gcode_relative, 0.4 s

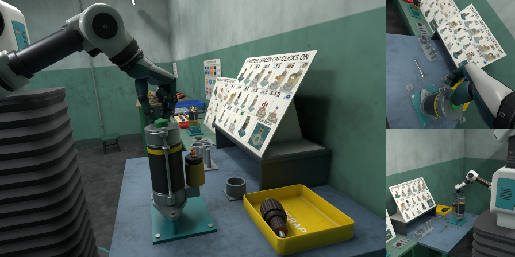R 487 -408 253, 6 -5 -100, 84 54 2, 17, tips 15 31 124, 24 63 125, 6 62 125, -10 40 66, -21 39 59. Base. Camera 460 -973 361, 18 95 -25, 98 -20 -7

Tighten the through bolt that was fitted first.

G91 G1 X0.2 Y0.2 Z-3.7 A-0.2 B0.0 C5.1 S17.0
